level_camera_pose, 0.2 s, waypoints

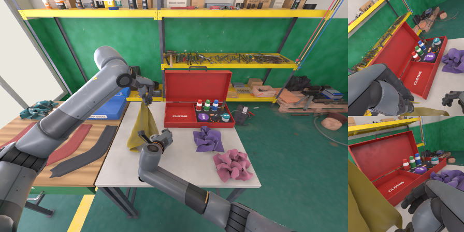R -78 538 443, -40 64 66, 86 0 52, 40, tips 17 18 123, 26 75 125, 6 75 124, -13 40 67. L -115 333 466, -1 100 0, -58 0 -82, 0, tips 16 -39 125, 24 -52 125, 6 -50 125, -14 -43 56. Base. Head 0 42. Camera 1461, 0 67 74, 100 0 0
R480634361460564566586500552040t500500500i500500500m500500500r500500500 L471583367499600500442500418000t500500500i500500500m500500500r500500500 B500500500 E500500

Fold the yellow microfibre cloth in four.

R480635364460564566586500552040i500499500 Lt506459479i498523489m500517489 E499500
